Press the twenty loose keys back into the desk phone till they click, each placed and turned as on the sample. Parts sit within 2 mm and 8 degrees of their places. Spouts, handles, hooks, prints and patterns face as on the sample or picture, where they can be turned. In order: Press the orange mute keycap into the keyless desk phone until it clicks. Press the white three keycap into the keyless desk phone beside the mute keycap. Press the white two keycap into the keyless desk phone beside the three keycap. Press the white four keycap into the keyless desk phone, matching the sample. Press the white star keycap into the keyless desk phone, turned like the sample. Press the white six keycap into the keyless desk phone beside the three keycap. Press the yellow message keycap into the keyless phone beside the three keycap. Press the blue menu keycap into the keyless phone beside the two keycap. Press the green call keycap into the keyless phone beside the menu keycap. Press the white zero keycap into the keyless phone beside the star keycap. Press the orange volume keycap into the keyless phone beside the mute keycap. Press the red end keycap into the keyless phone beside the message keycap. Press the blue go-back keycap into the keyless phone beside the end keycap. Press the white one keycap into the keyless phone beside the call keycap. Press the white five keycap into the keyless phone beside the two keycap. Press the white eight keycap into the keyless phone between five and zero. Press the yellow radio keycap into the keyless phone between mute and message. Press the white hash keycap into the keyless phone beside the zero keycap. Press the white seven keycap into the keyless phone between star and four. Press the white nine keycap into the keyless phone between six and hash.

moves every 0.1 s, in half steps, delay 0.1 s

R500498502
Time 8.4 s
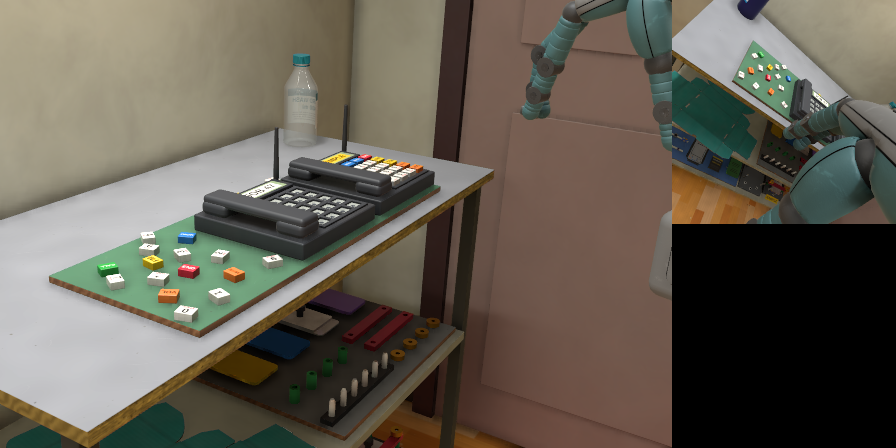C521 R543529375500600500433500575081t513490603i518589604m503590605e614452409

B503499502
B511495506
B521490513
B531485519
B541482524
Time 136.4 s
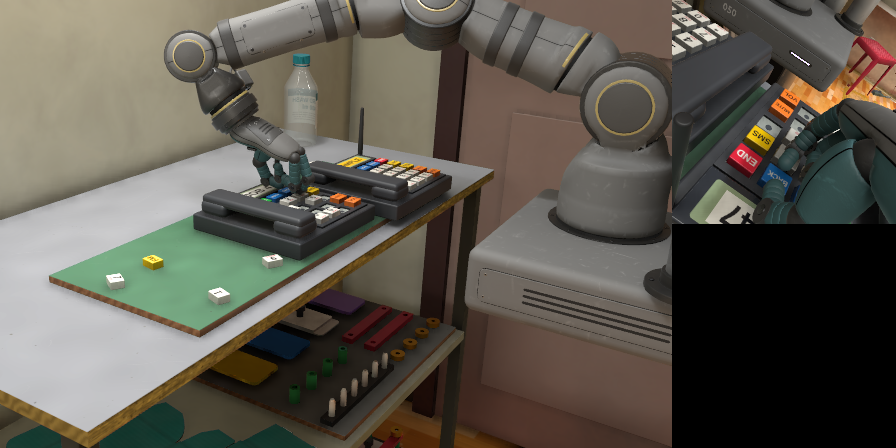C521 R487587502514596524585500448005t515526591i515549592m505537555e532525506

R498490502475500516500i499503500
Rt500501500i499503500m500500503
Rt500501500m500500504
Ri500501500m500500505
Rt500501500m500499503
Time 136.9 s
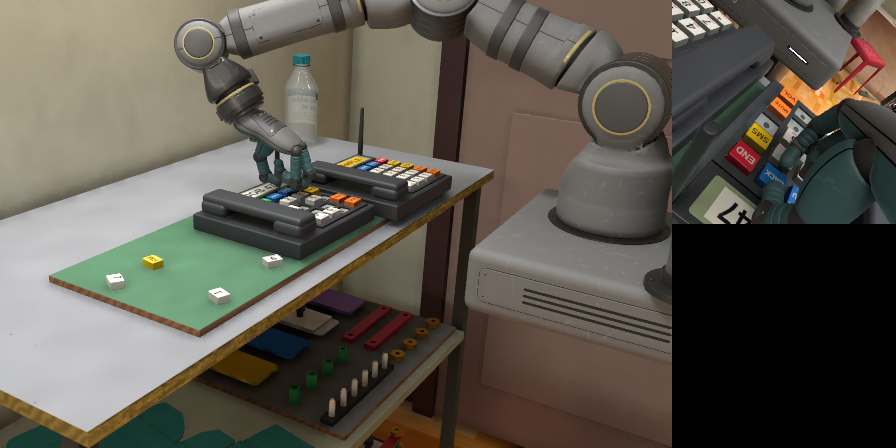C521 R486585502507599512585500448007t515525591i515553592m505537559e534522510

Rm500500502
R502498500498500502500t500502500i501497500
R502500502485500509500t500504500i501494500
R502502502475500514500m500500501
R502506504477502514500t500503500i500494500
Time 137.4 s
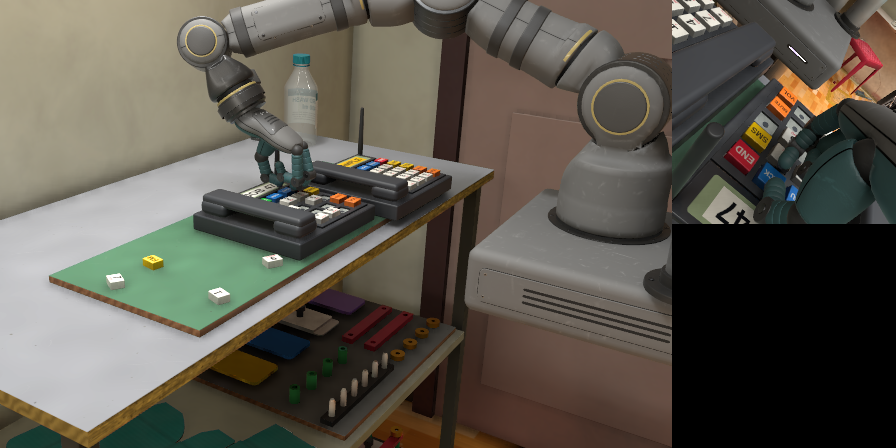C521 R486585501505600508585500448003t515528590i516550592m505537562e535521511

R502510502t500503500i500494499
R502516502
R500522500t500503500
R500528502t500503501
R500532502t500502501
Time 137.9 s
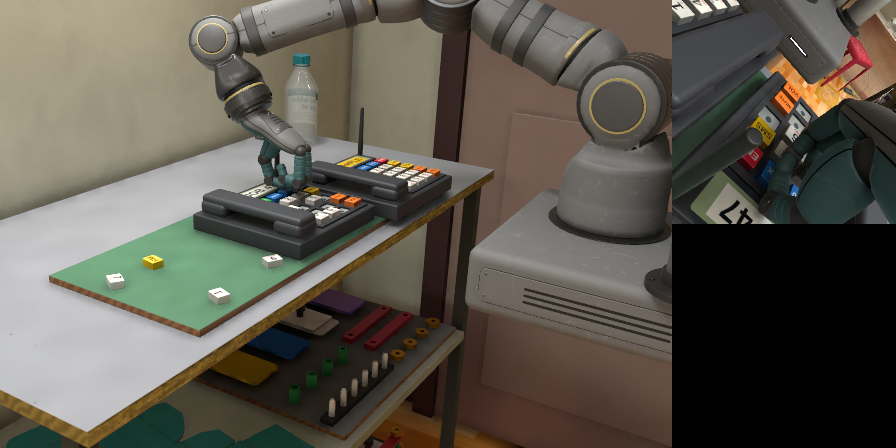C521 R486587501500600500585500447000t514533589i516542590m505536562e537520514

Rt500502502i500500502
hold
Rt500502502
hold
Ri499503503
hold
R500516504t500492502i498512503
R500494502t500487502i497516503
R500474500500502498500t500485503i497518504
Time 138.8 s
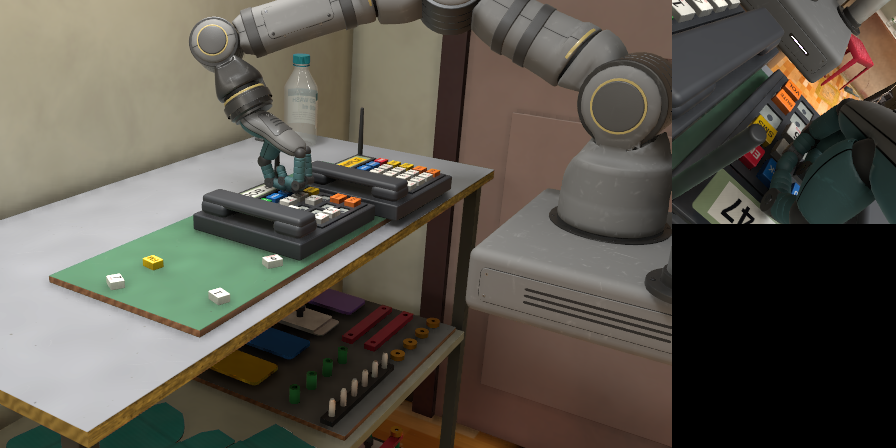C521 R486587501499600500585500447000t514534588i516543588m505536563e537521514

R499456494500506500500t500486504i497516504
R496454476500520500500t500495501i499507501
R490468453500540500500t500502500i500497500
R486484429500560500500t500505499i501494499
R481492412500574500500
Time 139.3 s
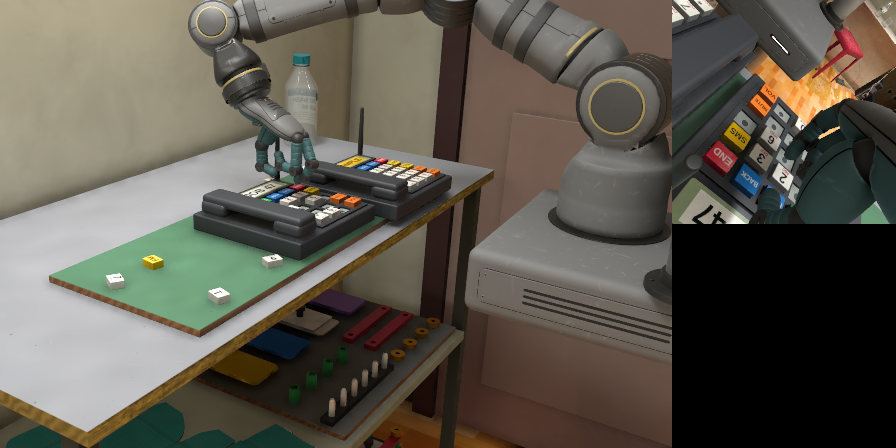C521 R485581498500600500579500439016t514520591i514561592m505536563e539518514

R480496402498582500500i500497500
R478498398498586500500
R479498396498588500500i500499500
R479498396498590500500
R479498396498590500500
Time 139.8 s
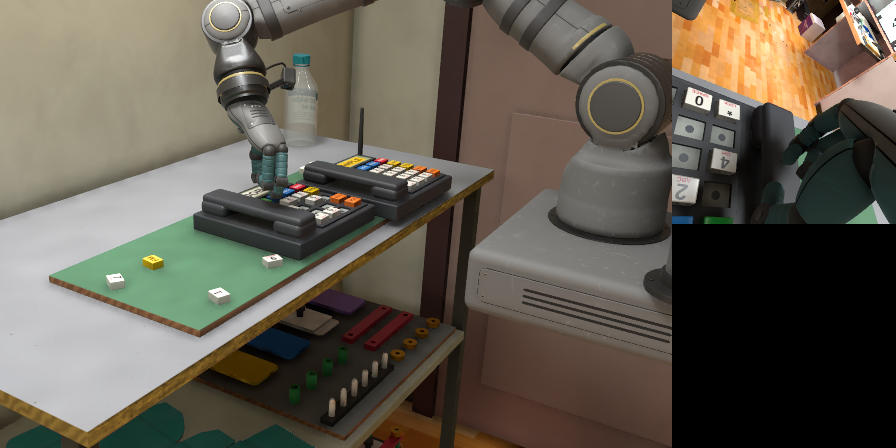C521 R481580479500600500536500407009t514524590i514555592m505536563e543510512

R479500396498590500500
R477500396500588500500
R477500396500588502500
R477498396500588502500
R479498396500588502500
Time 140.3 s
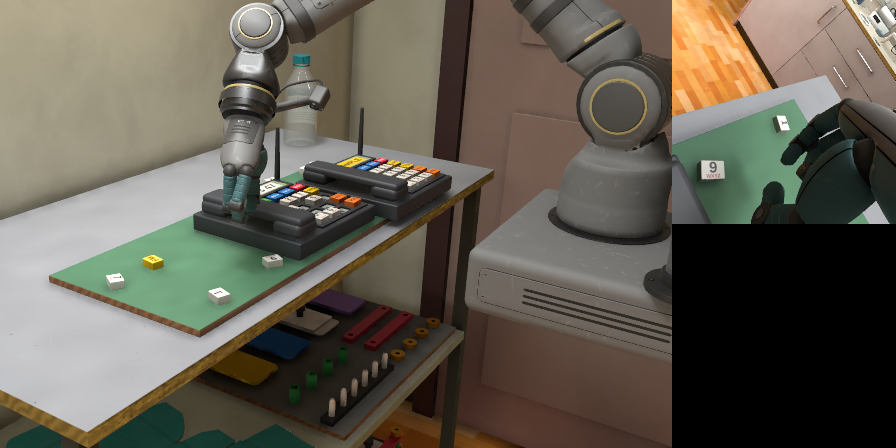C521 R476580458501600501475501403009t514524590i514555592m505536563e548501505

R480500402500584502500
R481504412498576502500
R486514433498558504500
R492532455498538504500
R496548478500520502500
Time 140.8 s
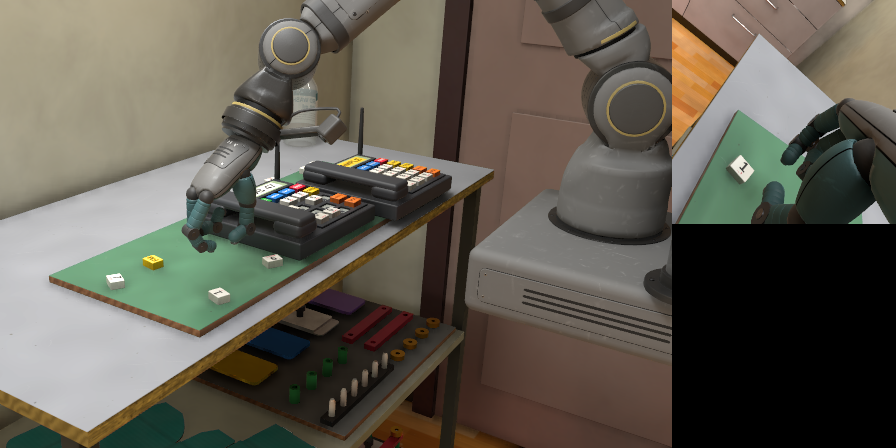C521 R472582439501600500428501431009t514524590i514555592m505536563e550495487

R499558492
R500554498
R500540500
R500524500
hold
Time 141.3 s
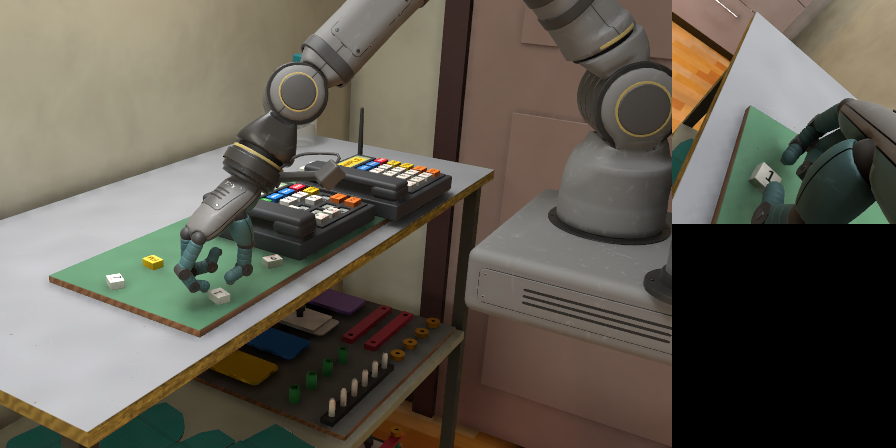C521 R472591436500600500422500437009t514524590i514555592m505536563e547498483

hold
hold
hold
Rt500504500i500495500
hold
Ri500495500
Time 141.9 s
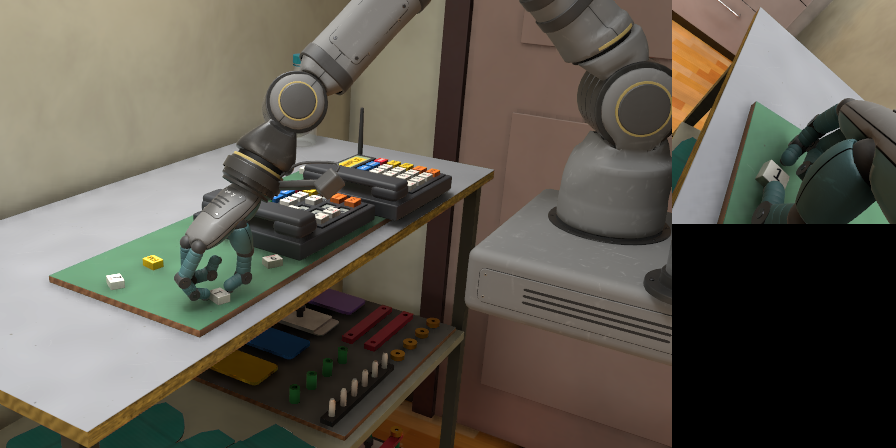C521 R472593435500600500422500437007t514525590i515553592m505536563e546499483

Rt500502500i501495500
Rt500498500i500498499
Rt501501499i501497498m500500498
R501496506500502500500t501502498i501497497m500500497
R505488514500508500500t501504498i501496498
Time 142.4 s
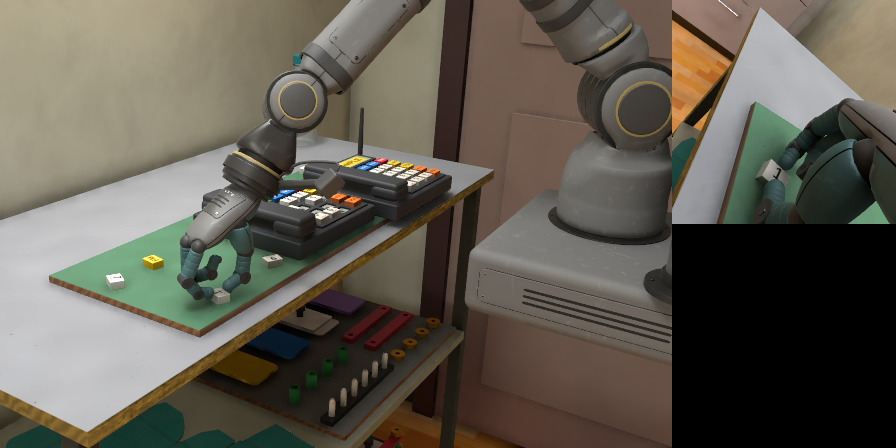C521 R472593435500600500422500437005t515526590i515550591m505536562e546499483

R509470539500524500500m500500497
R516448570500546500500t500505498m500500497
R524434602500566500500t500506498i500495499
R528426623500582500500i500495498m500500497
R531432637500592500500t501507497i501494497
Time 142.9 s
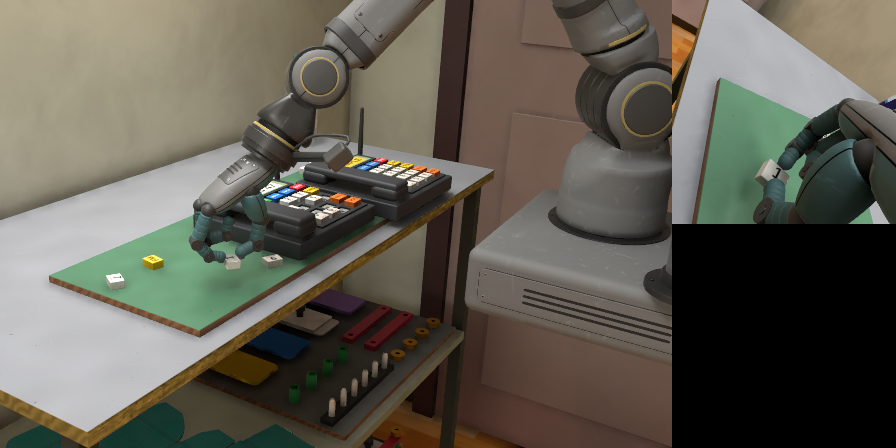C521 R474585447500600501409501459004t515526590i515550592m505536557e554492481

R532450643498596500500
R532468647498598502500i501493497m500500498
R532484647500600502500
R529494637502592500500
R524506616502578500500m500501498
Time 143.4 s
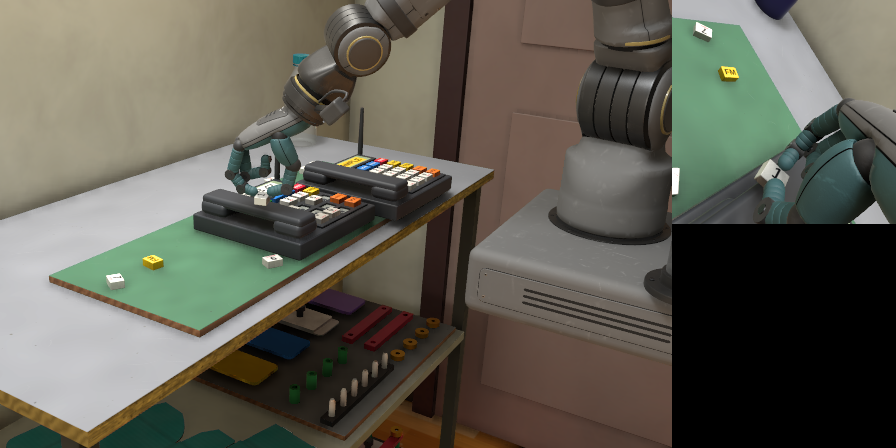C521 R481578475501600499403501524004t515526591i515549592m505537554e571486473

R517520588502558500500
R511536555502536500500
R506540529
R501534512
R500524504502502500500
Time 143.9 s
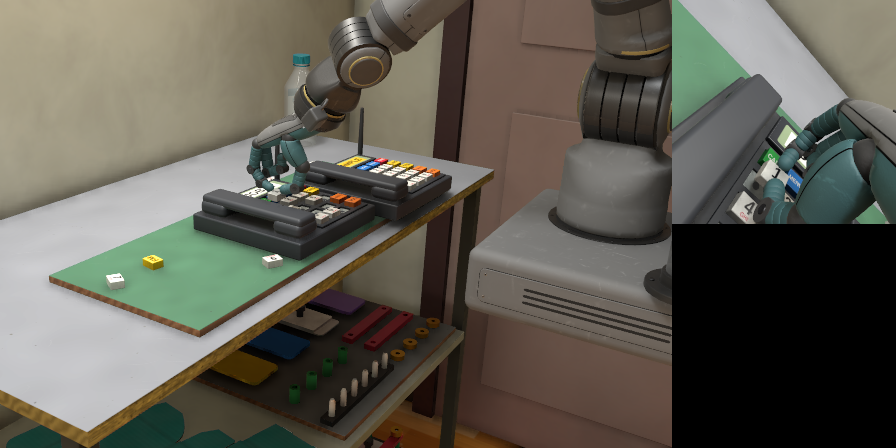C521 R484583489500600499416501554005t515526591i515549592m505538553e569489465

R500512502
hold
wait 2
R500502502
R500502502500498500500
R500504500
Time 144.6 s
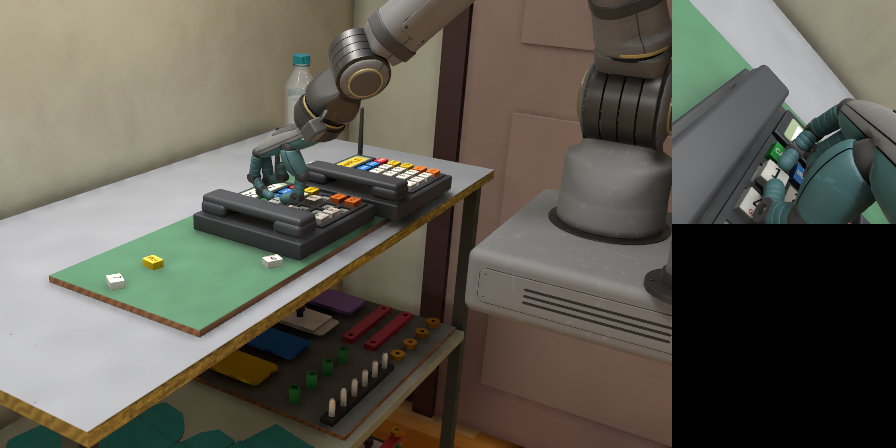C521 R484586489500600500416500554005t515526591i515549592m505538553e567490463

R500506500
hold
R500504502
hold
hold
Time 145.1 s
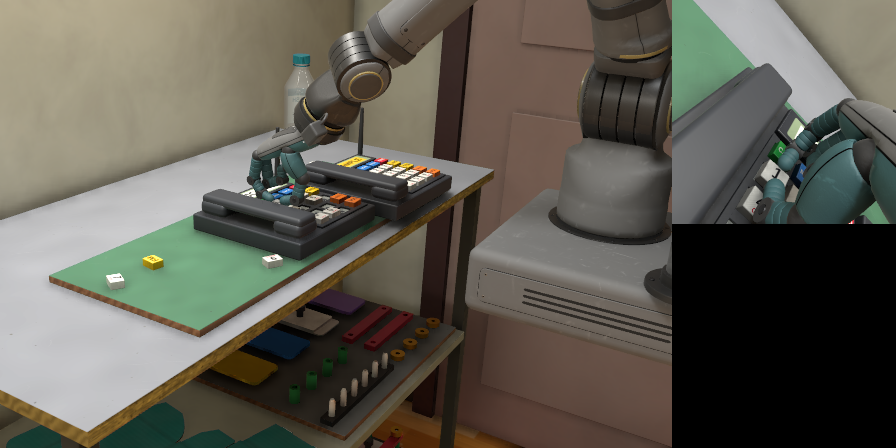C521 R484586489500600500415500553005t515526591i515549592m505538553e567490463

R500500502t500505498i501495498
R500498502t500502499i500498499
R500494500t500499500i500501500
R502492500i500502500
Rt500498500i500503500
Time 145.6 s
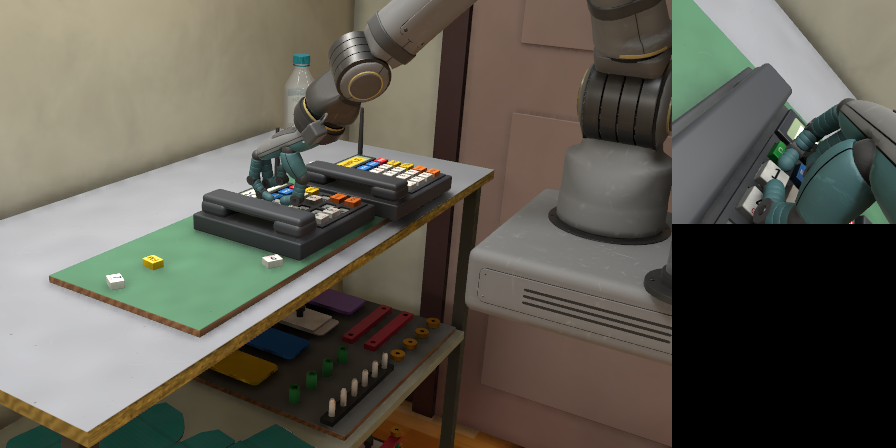C521 R484586489500600500415500553005t515526591i515549592m505538553e567490463

Rt500499500i499503500m500499503
Rt500501500m500499506
Rt500501500i500501500m500498506
Rm500500505
Rm500500504
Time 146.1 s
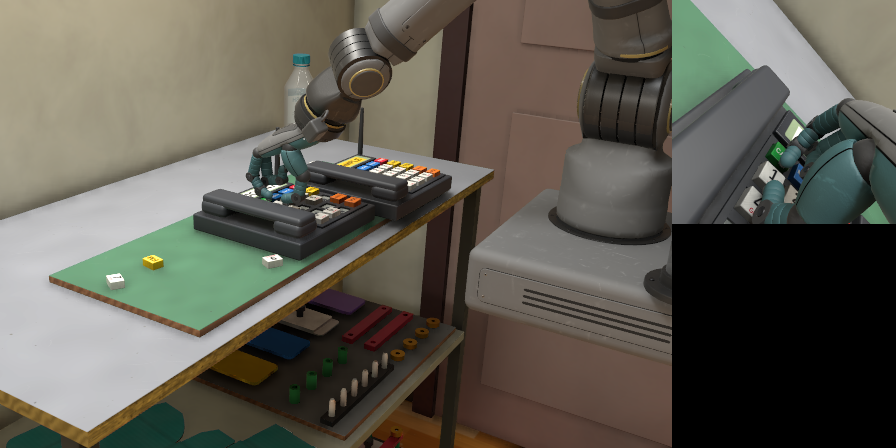C521 R484585489500600500415500553007t515525591i515553592m505536558e568490463

R500500502t500505500i501495500m500501504
R500502502
R500504502t500504500i500495500
R500508502t500503500i500495500
R500512502i500495500
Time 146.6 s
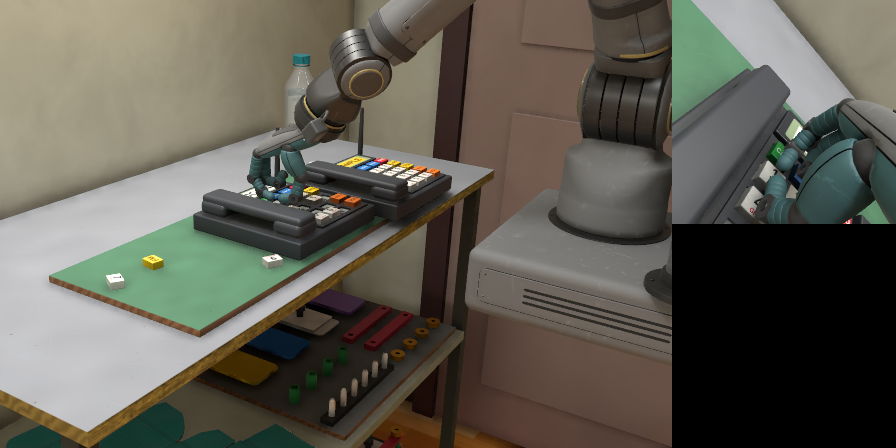C521 R484586489500600500415500553000t515529591i516548592m505537562e567490463

R500516502t500503500i501495500
R502522502t500503500
R502526502t500503501i500499501
R502526500
R502526500
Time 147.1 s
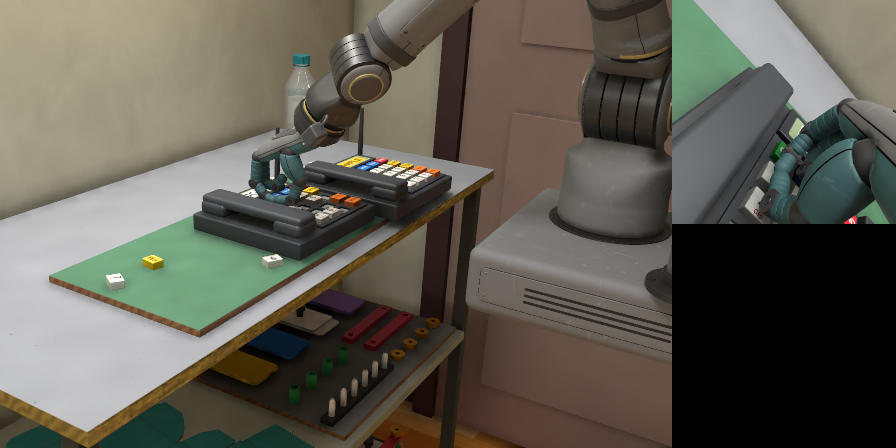C521 R483587489499600500415499553000t514533589i516542590m505537563e566491463

hold
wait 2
R502504502t500493502i498511502
R502480504500502498500t500485503i497519502
R501452516500514498500t500483503i497521501
R500428530502530498500t501485502i498516501
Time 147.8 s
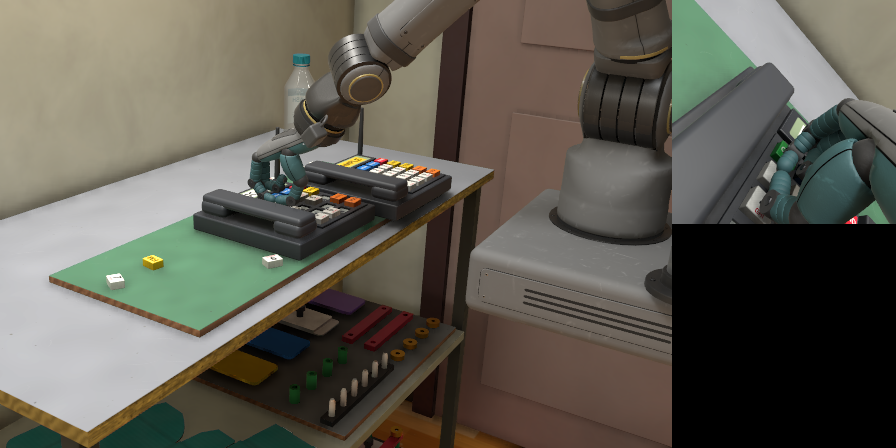C521 R484587489500600500415500553001t514530590i515549591m505537563e567491463

R496414548504552496500t500497499i500502500
R495414562504570494500t500503499i501496500e496510472
R494422572504582494500i501494500e473524464
R494436576504586494500e451536464
R493458580504588494500e428548470
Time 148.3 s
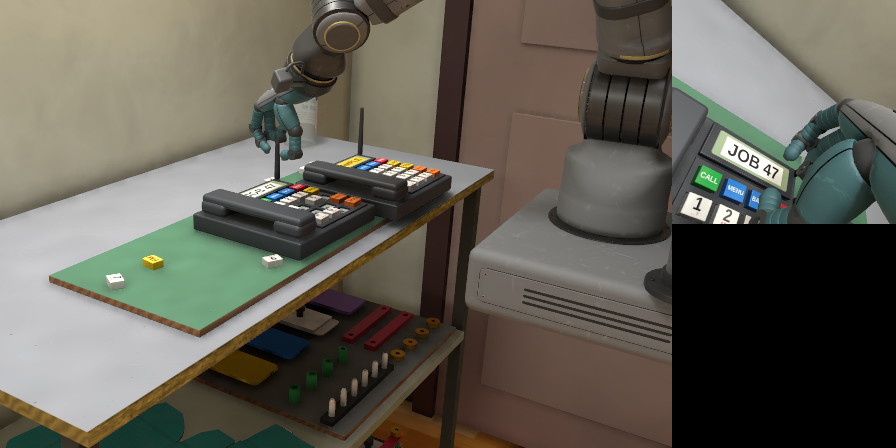C521 R483571498503600501440501580015t514520591i514559591m505537563e568491461

R491478580503588492500e411558483
R491492582503588492500
R493500580501588492500
R493502582501590492500
R493504582499588492500
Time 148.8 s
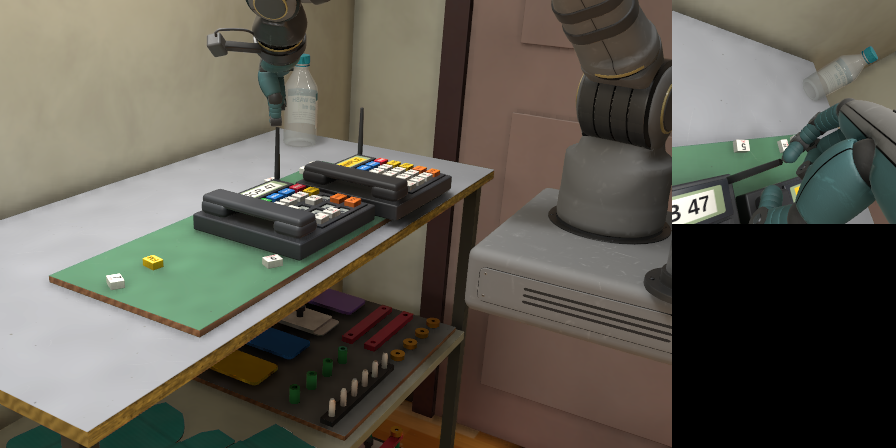C521 R481566514508600500497500600013t514521591i515557591m505537563e552502458

R491510580497586492500
R490518575497582494500
R493536562496566496500
R494554546496548496500
R498566528498528498500
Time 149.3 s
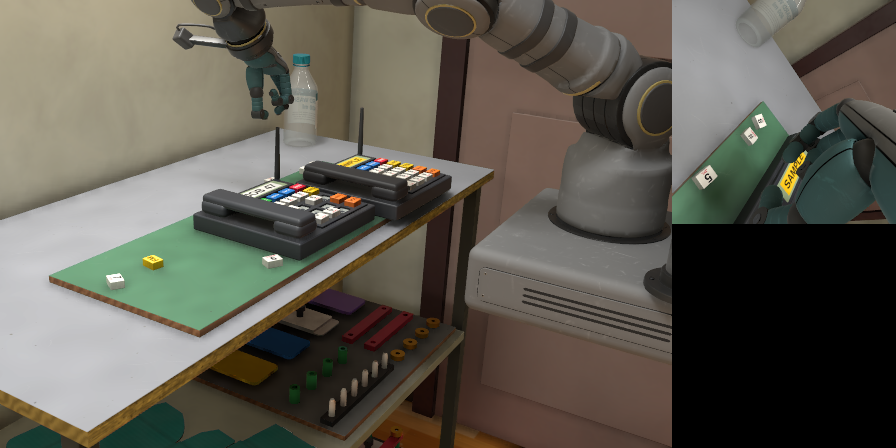C521 R479568529511599493553500585013t514521591i515557591m505537563e533517473

R499574514
R500576506
R500578502
R504576500
R508568501
